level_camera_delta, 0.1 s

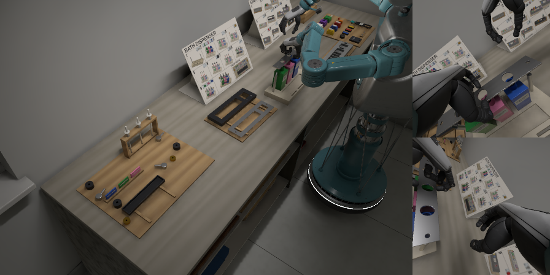R 445 922 1687, -1 100 -1, -100 -1 -6, 33, tips 14 23 124, 24 71 126, 7 71 125. L 426 962 1512, 8 99 11, 79 0 -61, 21, tips 17 -22 107, 18 -72 108, 6 -45 63. Base. Camera 1139, 0 72 70, 100 -1 0

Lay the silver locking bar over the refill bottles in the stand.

R504496538501509499501t500499500i500501500m500500500 L500515500500500500485t501485495i502515494m500500500 B500500500
